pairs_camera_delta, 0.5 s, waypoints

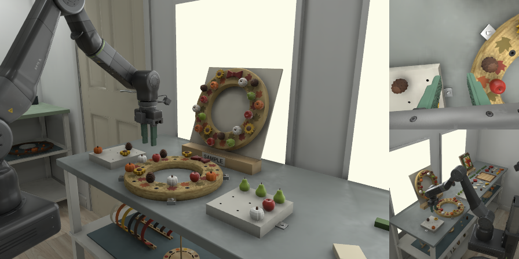R -169 44 1118, 0 97 23, 73 15 -67, 41. Base. Camera 384, 0 -97 -23

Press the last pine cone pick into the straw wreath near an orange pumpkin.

position x=-93 y=-11 z=+60 rotation rx=+0.4 ry=+0.0 rz=+0.0 | base forward=+0 left=+0 turn_left=+0.0
